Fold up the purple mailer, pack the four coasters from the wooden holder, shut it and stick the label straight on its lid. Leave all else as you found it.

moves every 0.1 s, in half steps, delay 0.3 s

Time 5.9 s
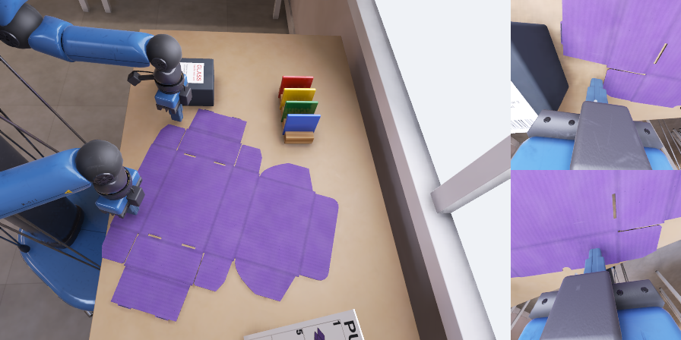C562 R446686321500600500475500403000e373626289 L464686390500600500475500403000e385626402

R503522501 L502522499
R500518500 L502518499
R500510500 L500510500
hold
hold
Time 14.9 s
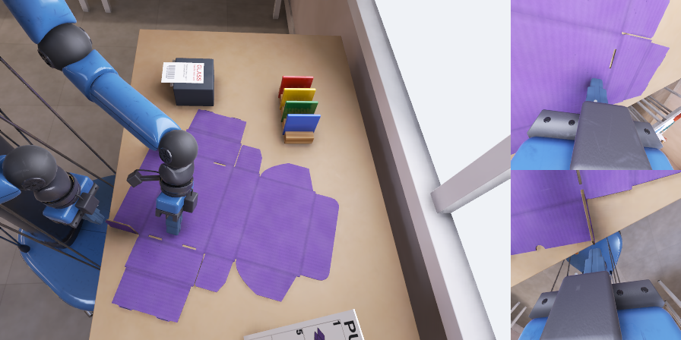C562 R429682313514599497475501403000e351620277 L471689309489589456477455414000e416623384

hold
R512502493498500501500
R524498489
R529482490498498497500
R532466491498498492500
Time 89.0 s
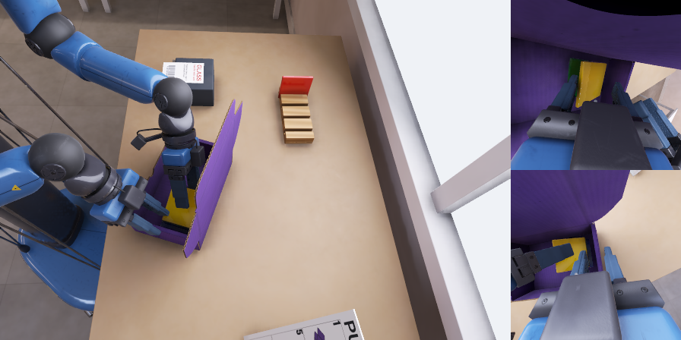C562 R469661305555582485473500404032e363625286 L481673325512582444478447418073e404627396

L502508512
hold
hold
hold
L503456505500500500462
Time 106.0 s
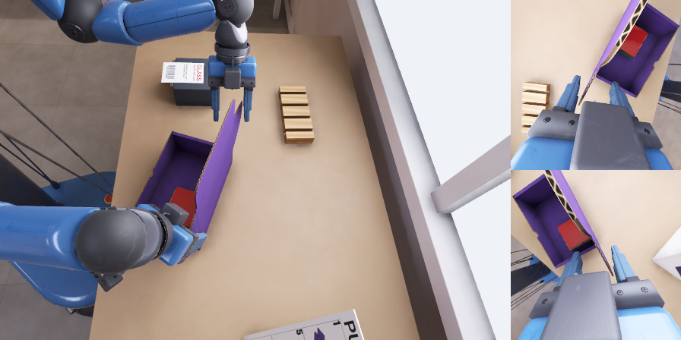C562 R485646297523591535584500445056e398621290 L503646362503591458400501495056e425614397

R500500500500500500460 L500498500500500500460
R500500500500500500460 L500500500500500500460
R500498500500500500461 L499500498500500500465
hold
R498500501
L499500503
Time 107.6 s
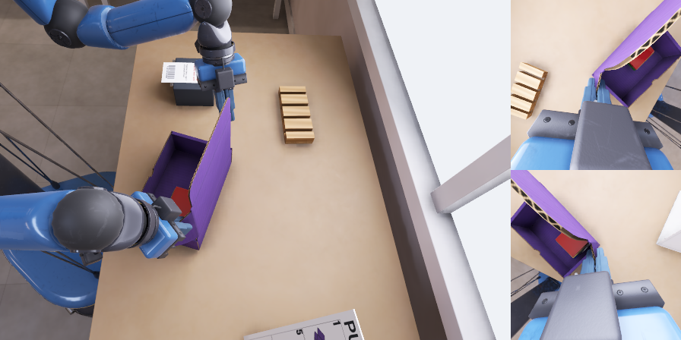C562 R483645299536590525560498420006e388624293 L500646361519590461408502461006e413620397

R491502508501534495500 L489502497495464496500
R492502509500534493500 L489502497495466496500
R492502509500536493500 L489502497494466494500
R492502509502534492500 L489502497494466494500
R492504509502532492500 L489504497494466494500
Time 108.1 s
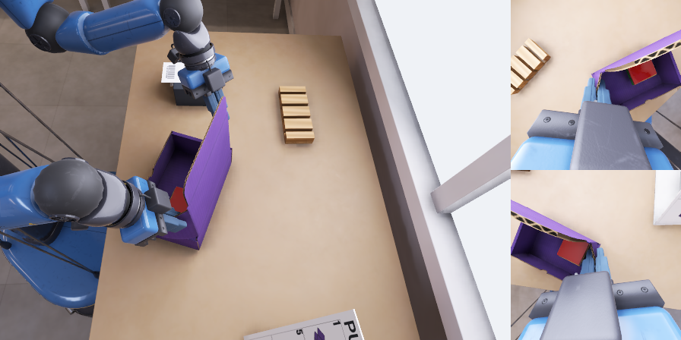C562 R481646300546588512533496406006e381626295 L497646361534588467424504435006e405623397

R492504509503534489500 L489504497493466492500
R492504509503534489500 L488504495492466493500
R493504508503532489500 L488504495492468493500
R494504510505532488500 L488506495491468492500
R493506511505532485500 L486506496490468490500
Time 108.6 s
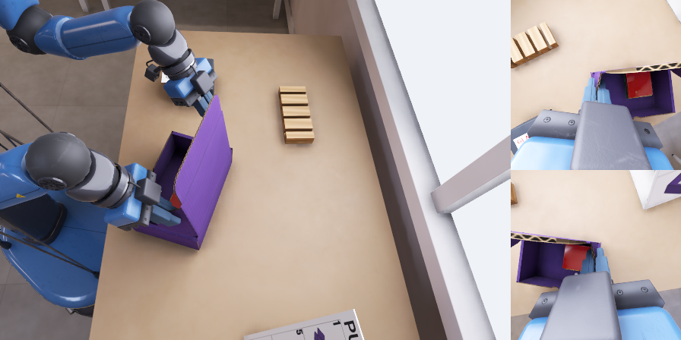C562 R478647303556583495496496400006e371627297 L494647360551583477453504412006e392626398

R490508510504530484500 L485508497489470488500
R484512509500518479500 L482512501487482482500
R479516507494508473500 L477516504490494474500
R474520508492502470500 L473520509490498471500
R473522509492500470500 L473522509490498471500
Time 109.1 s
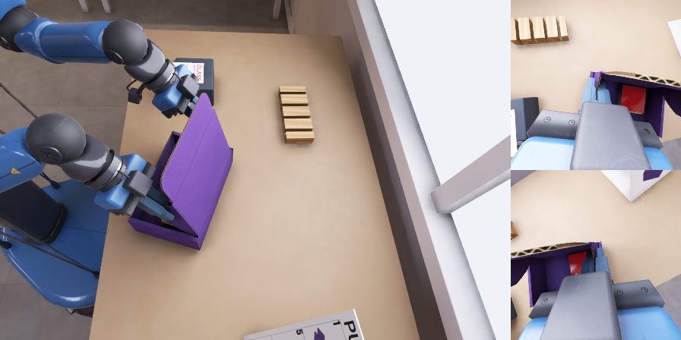C562 R476648305562576481469501405006e366627296 L491648359564576486479499402006e384627400

R473524506491500468500 L474524508491500468500
R478526506491500468500 L479526507491500468500
R480526505493500472500 L481526506492500470500
R481526504494500473500 L483524507491500473500
R486524503494500478500 L485522506492498477500
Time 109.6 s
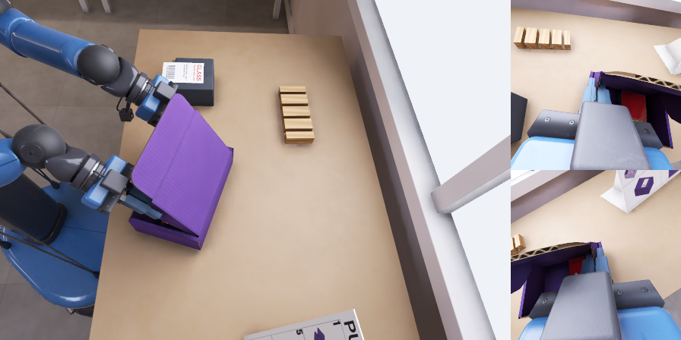C562 R470653307582551473467504406006e350626289 L484653361584551482481496402006e365626410

R488520502496500481500 L489518504495498482500
R488518500496500484500 L492518502497500486500
R491518501497500486500 L492518502495500487500
R493518500497502486500 L492518502495500487500
R493518500497502486500 L494520501495500487500
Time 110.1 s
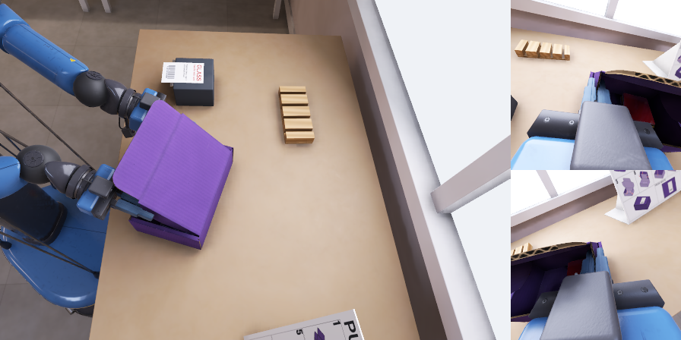C562 R466659309593525471469506405006e346624284 L480659362595524479480494402006e359624415

R493520500497502486500 L495520503496500489500
R495518499497502486520 L495520503498500488520
R496514500499500491500 L496514500498502492500
R497506499501500497500
hold
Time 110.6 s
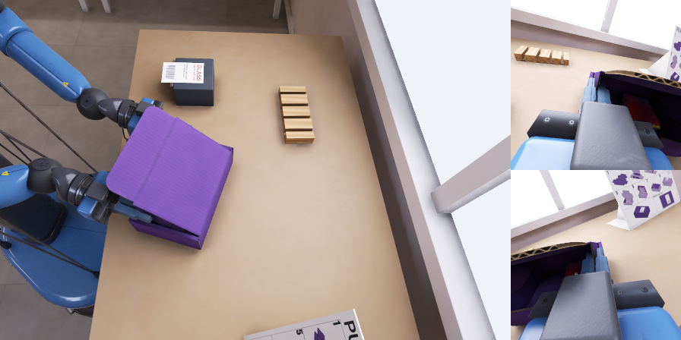C562 R464663309595508470470507405006e349625285 L478663362597507478479493403006e361625414

hold
hold
R500500500
R475496505 L475496512
R437490511 L440490525
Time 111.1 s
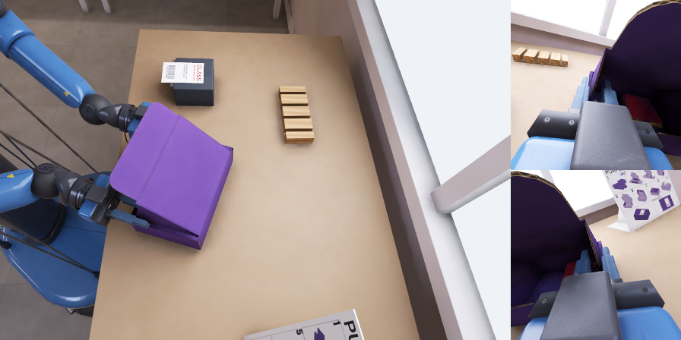C562 R463665309595505471470508405026e349625285 L478665362597505477478493403026e361625414

R440490509 L443490521
R474494503 L474494508
R497500499
R503502498
hold
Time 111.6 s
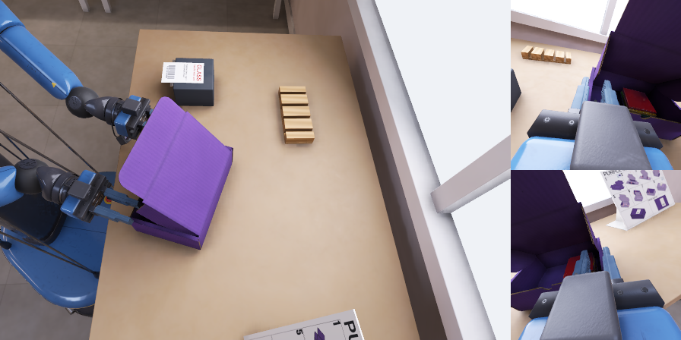C562 R453663311595505471470508405026e347624278 L468663366597505477478493403026e354622420

L500500500
hold
R496498500 L496498500
hold
hold
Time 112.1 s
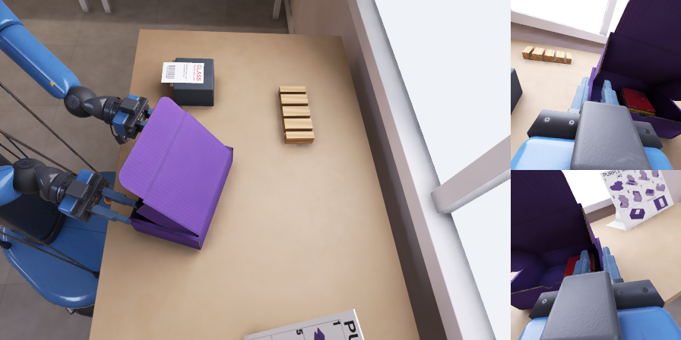C562 R454663311595505471470508405026e347624278 L469663366597506477478493403026e354622420

hold
R499496498501498513500 L501498506506500510500
R497492495502498524500 L501494509510502522500
R494490494503498521500 L497490506509502520500
R495494496503498517500 L498492504506502515500
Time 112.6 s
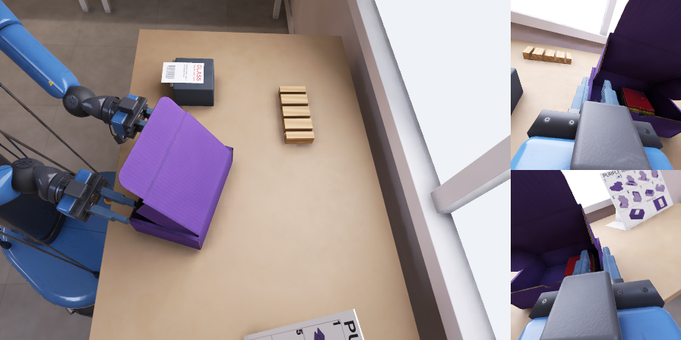C562 R453663311595506471470507405026e345623277 L468663366597507477478493403026e353622421

R498496497502498515500 L500496504505502513500
R500496496501498513500 L502494503505502513500
R500494496501498513500 L502494503507502512500
R499494498503498514500 L500496504507502512500
R496494498503498514500 L499496505505500513500
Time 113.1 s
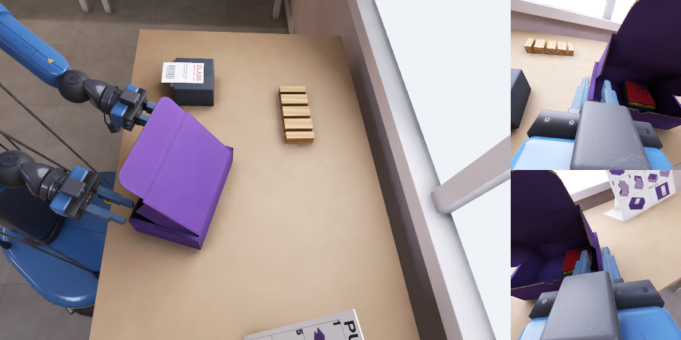C562 R452661309593525473471504404026e340621275 L468661368594524477477496403026e349620421

R495494496502498515500 L499494505506500515500
R497494495502496520500 L500494507509502520500
R497494490505496525474 L500492507513506523540
R499500475511492524500 L498490508516514516540
R502504460520488519500 L495488515519520510540
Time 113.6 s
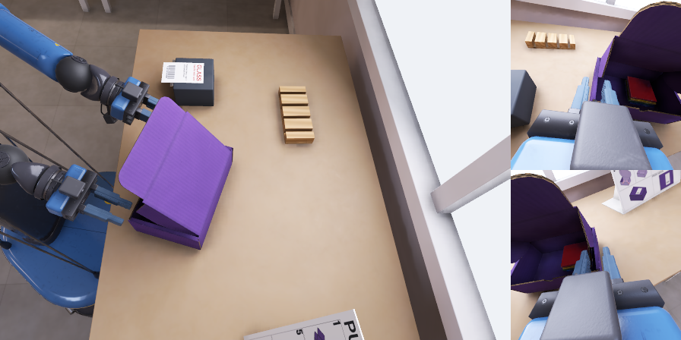C562 R452660308589538475473502404026e337620275 L468660369590538478477499403026e347620420

R510504457523490517500 L495488519522522506540
R523504464522490515500 L496486516521522504540
R533508469522490515500 L498486517521522504540
R543510475525488516500 L499484519522524506540
R553512479527486519500 L499482519525526507528
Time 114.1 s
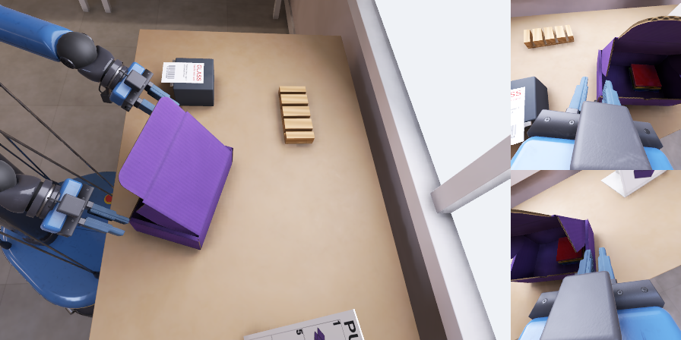C562 R453660301582557488479510403007e328619285 L467657372581552474464510407038e345620415

R557512483527486519500 L500480516526526506500
R555512487529486518500 L502478512526526506500
R555512487530486520500 L503476510525526507500
R555510487528486521500 L503474510525526507500
R556510489527486519500 L506474506526526506500
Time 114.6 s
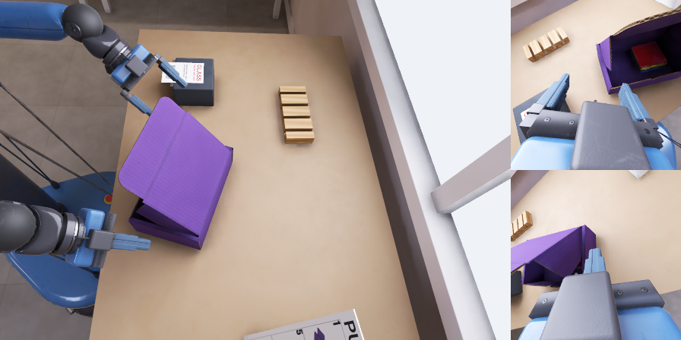C562 R465663294571569512487530406000e344625299 L466652377571563468443526422094e346621407

R556512489527486519500 L507474500526526506500
R554514494527488519500 L506474494525526507500
R555516503527488519500 L503478489525526507500
R550518515528486521500 L500482484525526507500
R544518528528486521500 L499486478525526507500
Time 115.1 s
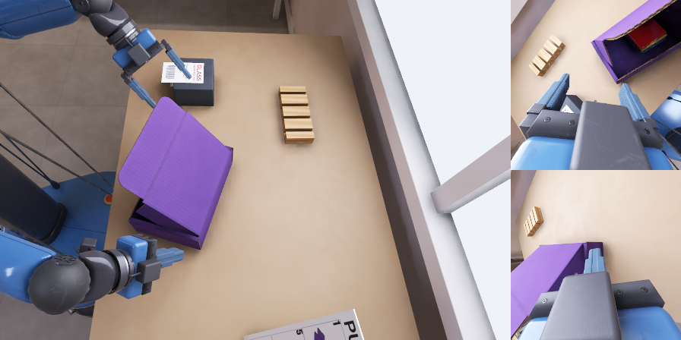C562 R483667290553573543491555417000e379626291 L468645379558575469422539451094e360625405

R535518540527488519500 L497490474526526506500
R527518547527488519500 L496494472526526506500
R518520552527486519500 L494496473525526507500
R515520558523488517500 L494496473525526507500
R517524571514494508500 L494498473525526507500
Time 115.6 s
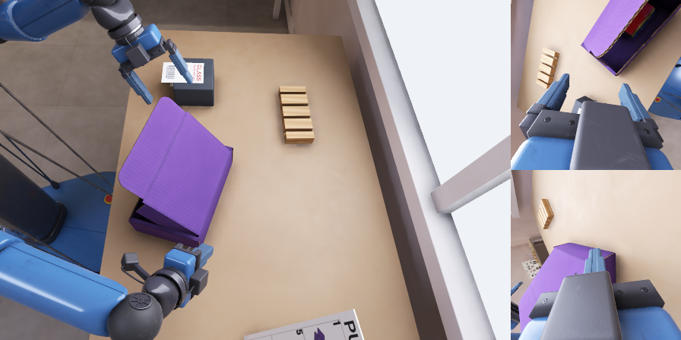C562 R494672297534568565489572431000e399619284 L468641374547585475412542479094e370627404

R517526573 L494500473525526507500
R508516546 L492500470525524507500
R502504515 L489500460520522507500
L484502431511512503500
L478504405
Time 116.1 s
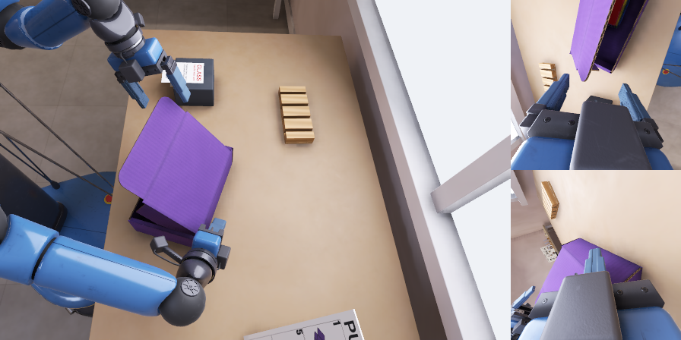C562 R499678316520558579485581444000e416610285 L466640366535593488408537515094e384627400

L476504394
L477504396
L476506398
L477504407
L487502445
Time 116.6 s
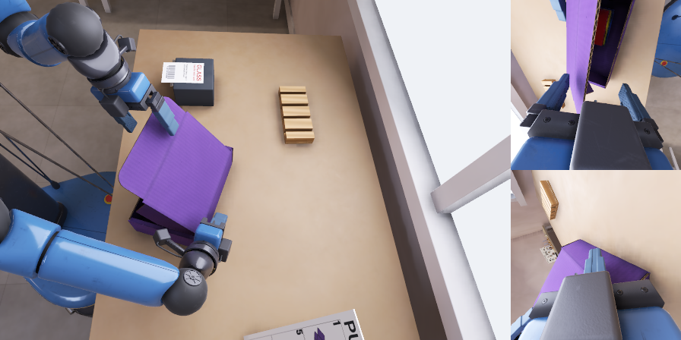C562 R499678316521559578485581443000e416610285 L462641346532594492409533524094e389626394

hold
L500498500
hold
hold
hold
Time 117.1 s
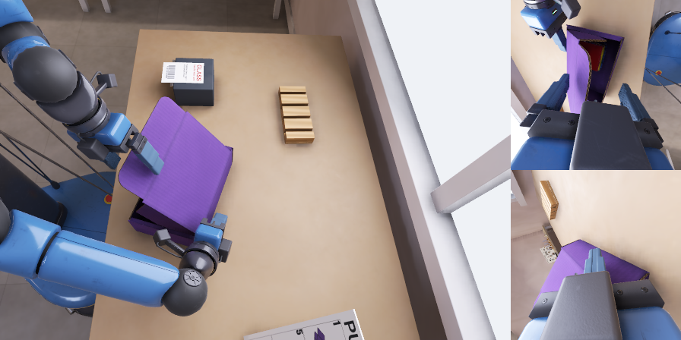C562 R499679316521558578485581443000e416610285 L458642327532594492409533524094e393624386

L503500501
hold
hold
L497504502501500502500
R497500502 L484528504503502514500
